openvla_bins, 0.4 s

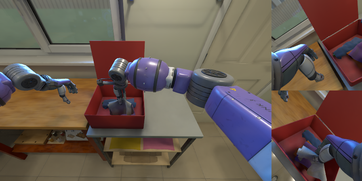R -86 60 564, 8 90 43, -26 -40 88, 0, tips 14 37 126, 20 53 126, 4 52 126, -12 46 120. L -341 30 546, 8 74 67, -1 67 -74, 60, tips 15 -10 124, 21 -85 126, 4 -84 125, -13 -85 121. Base. Head 0 42. Camera 1442, 0 -74 -67

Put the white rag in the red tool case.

132 147 127 122 122 120 0 128 128 128 128 128 128 128 128 128 128 128 128 128 128 128 128 128 128 159 128 128 128 128 128 128 128 128 128 128 128 128 128 128 128 128 128
